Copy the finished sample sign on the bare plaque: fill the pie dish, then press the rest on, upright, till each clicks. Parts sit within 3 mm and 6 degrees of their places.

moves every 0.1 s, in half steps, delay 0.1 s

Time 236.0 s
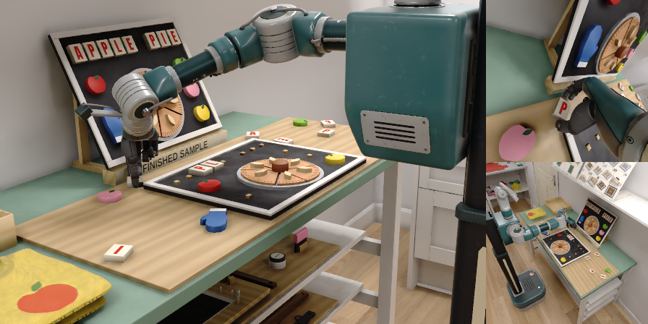C517 R438612582500600503483497599054t515512625i524581626m507581625r491540566l478539560e517538585

hold
hold
R501502498t501503500i500497500m500497500
R501498498t501505500i500495500m500495500
Rm500495500
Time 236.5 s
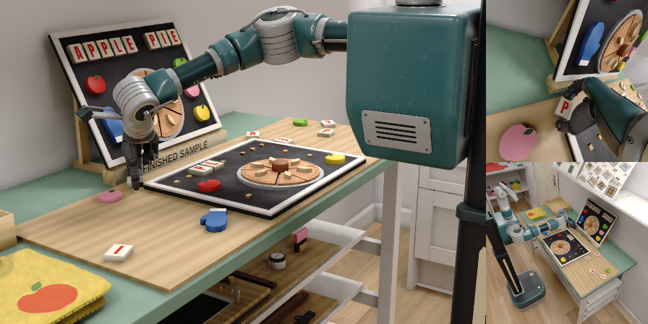C517 R438612581500600502483498599052t514512624i524580626m507579626r491540566l478539560e517538585

R501496498t501505500i500494500m500495500
Rt500504500i500494500m500495500
R502498496t500504500i500494500m500495500
Rt500504500i500494500m500495500
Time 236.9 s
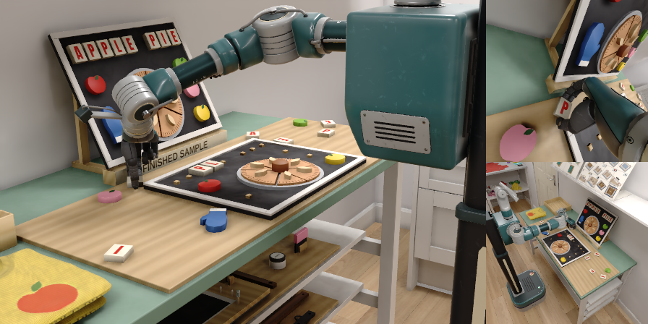C517 R438612581500600503483497599041t515517624i524572626m507573626r491540566l478539560e517538585

Rt500503499i500497499m500498499
Rt501511498i499495498m500496498r500500498l501500498
Rt502519496i499492498m499493497r500500497
R501496498t502521496i499490498m499491497l501500497
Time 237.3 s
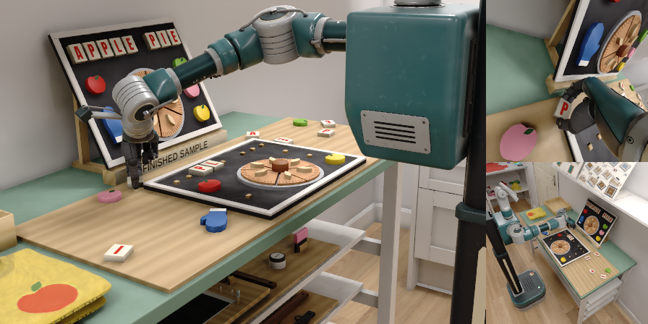C517 R438612581500600503483497599038t515518624i524571625m507571625r491540565l479539559e517538585

R501478498t502521496i499489498r499500497
R503460499r499500497l500500498
R514452497502490501500m500490497r500500497l500500498
R531458498500476500500r500500497l500501498
